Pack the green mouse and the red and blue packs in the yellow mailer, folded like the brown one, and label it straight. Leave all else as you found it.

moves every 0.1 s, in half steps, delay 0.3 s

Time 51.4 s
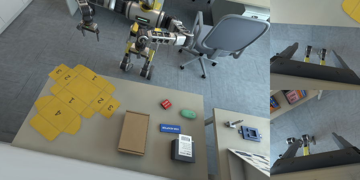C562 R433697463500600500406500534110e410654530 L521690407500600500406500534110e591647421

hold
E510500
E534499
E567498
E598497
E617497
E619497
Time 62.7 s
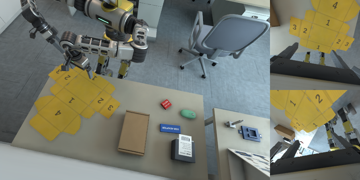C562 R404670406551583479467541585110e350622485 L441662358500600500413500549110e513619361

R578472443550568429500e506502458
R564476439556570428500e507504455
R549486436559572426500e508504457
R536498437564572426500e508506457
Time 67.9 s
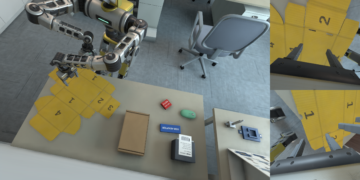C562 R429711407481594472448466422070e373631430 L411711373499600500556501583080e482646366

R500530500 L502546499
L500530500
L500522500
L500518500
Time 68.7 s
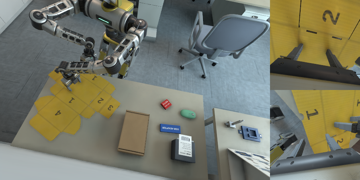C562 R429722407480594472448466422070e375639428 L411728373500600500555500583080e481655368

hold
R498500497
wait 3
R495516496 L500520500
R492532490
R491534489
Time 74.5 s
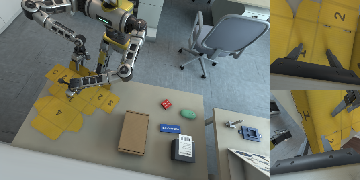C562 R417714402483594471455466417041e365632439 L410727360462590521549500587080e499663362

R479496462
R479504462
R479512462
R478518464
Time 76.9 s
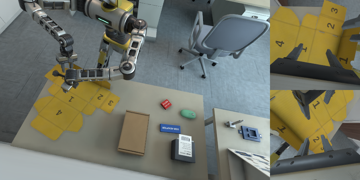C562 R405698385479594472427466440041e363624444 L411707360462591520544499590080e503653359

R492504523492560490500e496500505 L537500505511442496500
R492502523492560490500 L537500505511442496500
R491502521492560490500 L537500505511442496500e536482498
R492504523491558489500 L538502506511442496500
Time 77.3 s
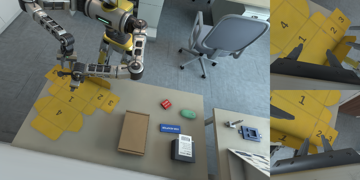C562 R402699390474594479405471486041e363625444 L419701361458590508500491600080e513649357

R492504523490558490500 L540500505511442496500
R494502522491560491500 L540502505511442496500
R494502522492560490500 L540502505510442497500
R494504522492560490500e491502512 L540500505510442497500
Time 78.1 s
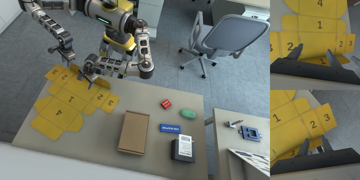C562 R399700400474596491430488570041e359627448 L436701363465593488423479561080e526645357

R496502521492558490500 L542502506511442496500
R496504521491560489500 L542502509510444497500e514494501
R496504521491560489500e486502528 L542500509510444497500e509492500
R494502522492560490500 L542500509511442496500e510494501
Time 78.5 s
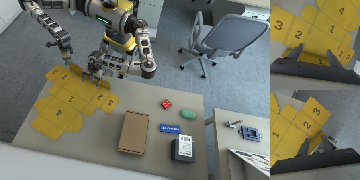C562 R398700404478597495462496592041e357628452 L444701365473595482406478526080e529645358

R495502519492560490500 L542500509511442496500e511500503
R495502519492558490500 L542500509511442496500
R496502521492558490500 L540500510510442497500
R497502515493546492500 L541500512510442497500
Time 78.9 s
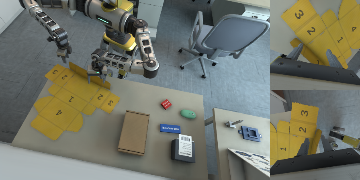C562 R397700409485599498513504599041e354629458 L455701367485597481405481476080e532644358

R498502505496522497500 L541500512511444496500
R500500500 L540500510511444496500
R500500500 L540500510510442497500
L531500510507456496500e518494504
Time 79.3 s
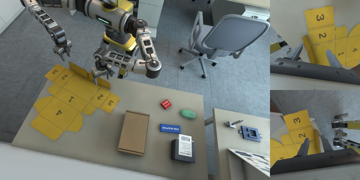C562 R396701413490599498546507588041e351632464 L463701369494598483421485441080e535645359

L516500505503480498500
L503500501
hold
hold
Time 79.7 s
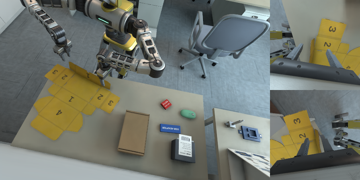C562 R396701413490599497548507587041e351632464 L471701371502599490451493413080e540645360

hold
hold
R501500502
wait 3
R500504500497500502500 L500504500497500502460
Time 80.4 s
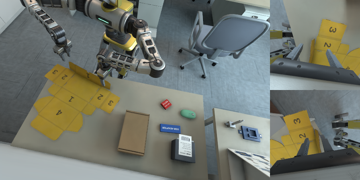C562 R396701413490599497548507587041e351632464 L471701371502600490451493413080e540644360

R501508502493500504500 L501508502493498504500
R501508502491500505500e496516505 L502508503491498505500
R509510500492494502500e493552504 L501508502491500505500e504518503
R514510497492492502500e493598504 L499510503493502504500e506540503
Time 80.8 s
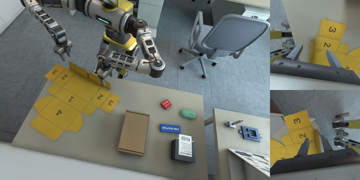C562 R396701413489599496548508587041e351632464 L471701371502599489451491413080e540644360

R503508498491498505500e500624512 L501510502493500504500e503552505
R489512504488506507500e504612523 L502512503488500507500e505566513
R490522508481506511500e505578529 L503520505481498511500e510592522
R498530505477500513500e508564527 L505530504477498513500e513594532
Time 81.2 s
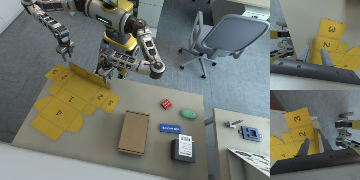C562 R398703413487598489545516588041e350643465 L471704372498598483452484414040e541649361

R501540502484498509500e510556522 L504540503484498509500e513560527
R500548500e511538515 L501546502
R500550500 L500548500
R500542500 L500544500
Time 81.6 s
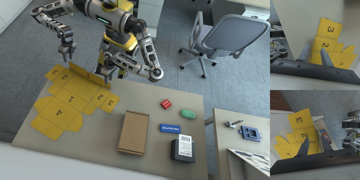C562 R396707414480595477545530584041e351663471 L472708372492595471455470416040e544667365

R500524500 L500524500
R500506500 L500506500
hold
hold
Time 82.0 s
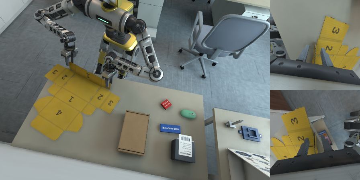C562 R396718414478594475545532583041e353669474 L472718373491594468455468417040e546672368

R500500500500500500460 L498500501500500500460
hold
L500500500
hold
R501502497504496500500 L499502498503504496500
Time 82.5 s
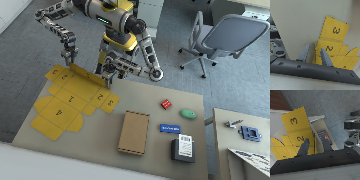C562 R396718414479594475545532583039e353670474 L472718373491594468455468417038e546672368

R491498484512486500500 L491498484508516489500
R485494469519474501500 L484494472511526483500
R484494468523468501500 L483494470512532480500
R489496472525464500500 L484496475513534479500
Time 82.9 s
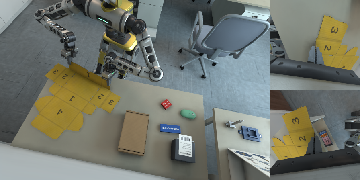C562 R396718413478594475544532584002e353669474 L472718372490594468455467417002e546672368

R490498474525464500500 L483498477513536479500
R492500473523464501500 L481500478513538482500
R494502473521462500500 L480502481511538483500
R497504474517460502500 L481504483510538485500
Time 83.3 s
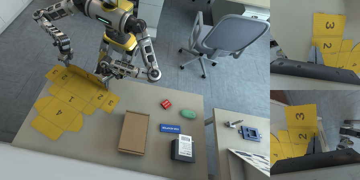C562 R393716407484598486524518596002e353666468 L468717367497598479433482428002e541669365

R501502477510458506500 L479502487503542489500
R503502477504456507500e505488476 L479502491496544493500
R506502478501456506500 L480502493493542495500
R507502480500458509500 L478502494493542495500
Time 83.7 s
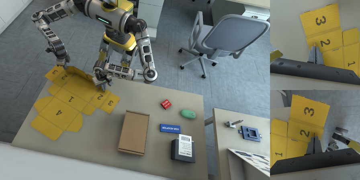C562 R392716401489599496495503600002e355665461 L464717362503599489414497449002e535667363

R510502481500456509500 L477502497493544495500e480490493
R510504481499456507500 L477504497494544497500e483488494
R511504483499458507500 L477504499492542498500
R514504483499456507500 L478504501492542498500
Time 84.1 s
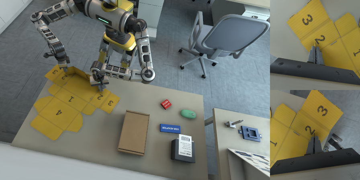C562 R393716397488599493463502593002e355663458 L460716360501599487402498480002e531666362

R514506483498456508500 L478504501492542498500
R515506485497456506500 L477506504493542499500
R516508487497456506500 L478506505493542499500
R517508489497456506500 L478508505493544499500
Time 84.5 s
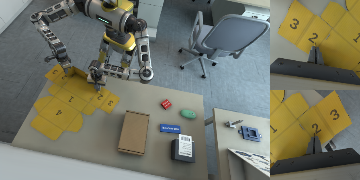C562 R395716393489599488434501575002e356662455 L455716360496599484401498514002e529664360

R517508489496456505500 L479508507492544502500
R517508490496456505500e499496498 L480508509493542504500
R518510492495454503500e497494502 L481508511493544504500
R519510494494454501500 L482508512496544505500
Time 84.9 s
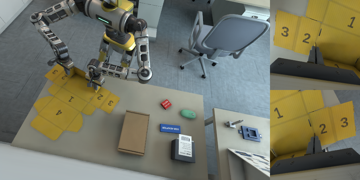C562 R399716390491598484413500550002e357661453 L451716362491598484411500545002e526663360

R519510496492454502500 L483510514496544505500
R518510499494454501500 L485508515497546506500e509496500
R519510501495454498500 L486508517497546506500e509494500
R518510504495454498500 L489508517499544507500
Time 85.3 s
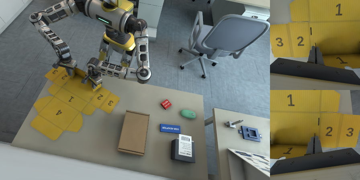C562 R404716388495598480402499519002e357660452 L447716365486598485430501571002e525663360

R517508506494454497500 L491508521499546507500
R517508511495452496500 L494508522499546507500
R518508513495452496500 L498506522501546506500
R517506514496454497500 L500506521501546506500
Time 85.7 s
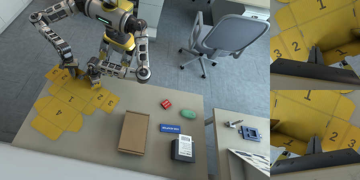C562 R409716387501597477401498487003e357659451 L444716368480597488457502590003e525661359

R513506516498454497500 L504506520503546505500
R512506518497454495500 L507504521503546505500
R511504519497454495500e491494517 L509504520503546505500
R508504518498460497500 L510504517502540503500
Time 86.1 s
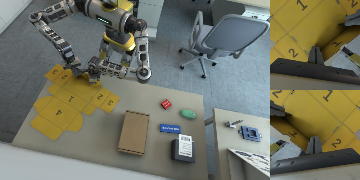C562 R414716389509597476411497454002e357660452 L442716373475597495489503599003e526661359

R502504512499474498500 L510504510502526503500
R497504506498492497500 L507504501502508503500
R489504497501516497500 L504504491504486503500
R481504490501534497500 L503504480503466501500e507498501
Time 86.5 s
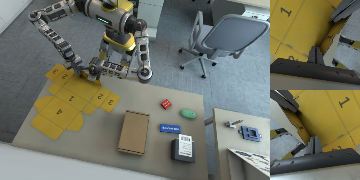C562 R417716391517596479428498430004e356658453 L442717378473596503518502598004e527661359

R475502489500542500500 L504502475502458499500
R472502490501546502500 L507502471501454497500
R471502493504548503500 L510502472500452496500
R472502495504548503500 L512502473500452496500
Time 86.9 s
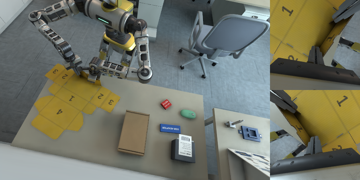C562 R416716390516596478421499438002e356659454 L442717376472596501508501600002e527661359

R471502498504548503500 L513502474500454496500
R471502498504546503500 L514502476502454495500
R470502500505546502500 L517502477502452495500
R475500500504542503500e502494495 L516502480502458495500
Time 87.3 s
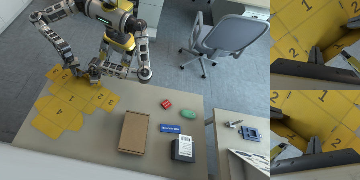C562 R411717388508596475405500469002e356660453 L442717371474596493473500596002e527662360

R485500502502524503500 L511500487500476496500
hold
hold
R497500502502500503538 L503502501499502498538
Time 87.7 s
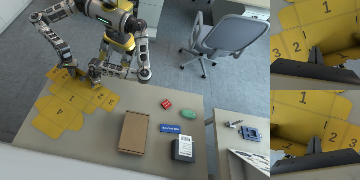C562 R406717387500597476400500503002e357660453 L445717366480597487443499582002e527663360

hold
hold
L500500500499500498500
L500498500
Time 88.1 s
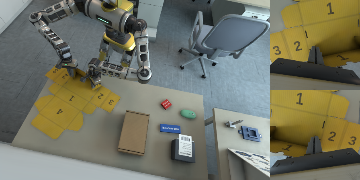C562 R405717387498597477400500506010e357660453 L445717366480597486440500580014e527663360

R497474502500506500500 L503474496500494500500
R491438500500514500500 L505438493502484499500
R470430491503522498500 L510430472504478495500e501460490
R445448483510526497500 L515446444508476493500
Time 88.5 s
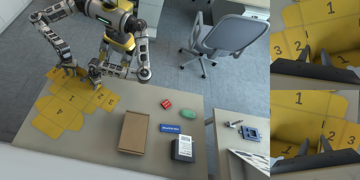C562 R405717388498597477400499506040e357660452 L445717366481597485440501580040e526663360

R424474471513526495500 L519474419510474492500
R412496465513524495500 L519496407511476491500
R406508463513522495500 L521510401513478490500
R406512463515522494500 L521512402513478490500
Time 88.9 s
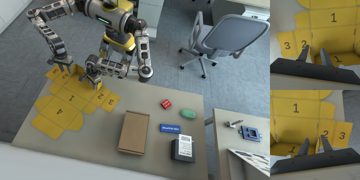C562 R398704386495598481402500521040e356654452 L448704359486598486429500571040e527656358

R406512463516522496500 L521510402513478490500
R408510462514520497500 L519510402511478491500
R435506474510514497500 L512508431508486493500
R474504490 L507504471503494496500
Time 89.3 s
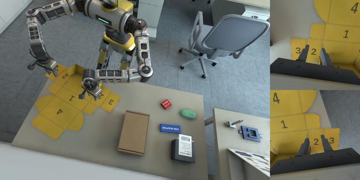C562 R381704379497600491407501536040e357653450 L451704341494600493419499558040e525655358

R495500498
L500500500
hold
hold
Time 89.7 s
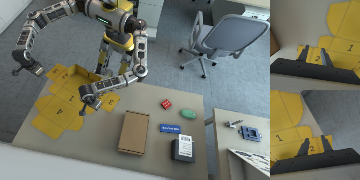C562 R365706373501600501412500547040e360653444 L455706324500600501412499548040e519654358

R500500500500502500500
L498500501
hold
hold
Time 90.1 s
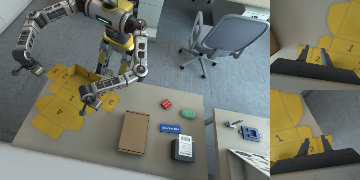C562 R365706372500600500412500547040e360653444 L455706324500600500412500547040e519654358

R503530501500500500460e500508504 L499530503500500500460
R505560504e501522506 L498560505
R503574505e503528505 L499574507
R503568505 L499568507
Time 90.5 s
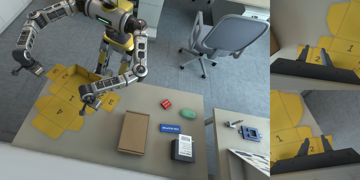C562 R365706372500600500412500548040e360653444 L455707324500600500412500547039e518654358

R503560505 L499560507
R502550503 L498550505
R503536501 L499536503
R502522499 L498524501
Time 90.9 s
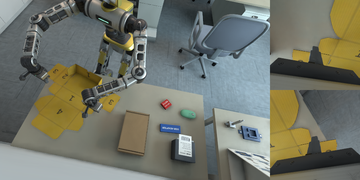C562 R366720373500600500412500548000e361658445 L454720325500600500412500547000e518660359

R503512498 L495510503
R507504496 L491504505
R512502493 L488504507
R512502493 L486504508e493496499
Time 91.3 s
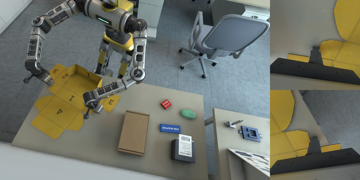C562 R366729374500600500412500548000e362662445 L454729326500600500412500547000e517664360

R509502495 L490504506
R505500497 L491502505
R505492497 L491494505
R505484497 L490486506
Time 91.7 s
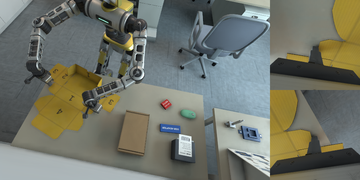C562 R368729373500600500412499548000e363662444 L453729327501600500412501547000e516664360

R509476495 L490478506
R512476493 L489476509
R514476492 L488476507
R514476492 L486476508
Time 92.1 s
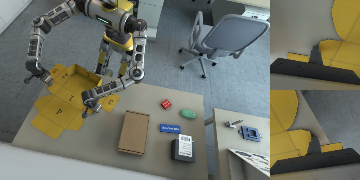C562 R368727373499600501412499548000e363662444 L452727327501600500412501547000e516663360

R516478491 L484476509
R517480490 L481480511
R519482489 L479482512
R517486490 L481484511
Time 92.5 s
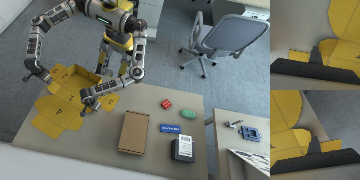C562 R369722372499600501412499548000e362660443 L452723327501600500412501547000e516661359

R505494497 L495492503
R488500507 L512500493
R476502514 L525502488
R472498516 L527498487
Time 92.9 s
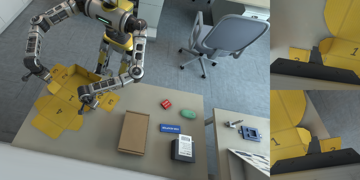C562 R371718371499600501412499548000e363658442 L449718329501600500412501547000e514660359

R483498510 L517498490
hold
hold
hold
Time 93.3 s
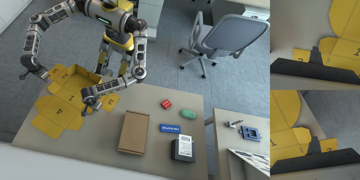C562 R367718374500600500412500548000e361658445 L454718327500600500412500547000e518660359

R500518500e501498497 L498520501
R500538500e503508498 L495538503
R499546498 L495546503
R502540499 L495540503
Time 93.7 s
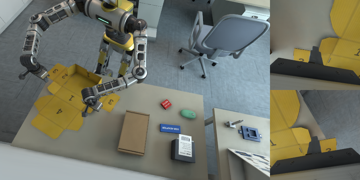C562 R366718374500600500412500548000e360658446 L454718326500600500412500547000e519660359

R510514494 L488514507
R517486490 L481486511
R521470488 L479468512e488482495
R524466486 L476466514e486482496
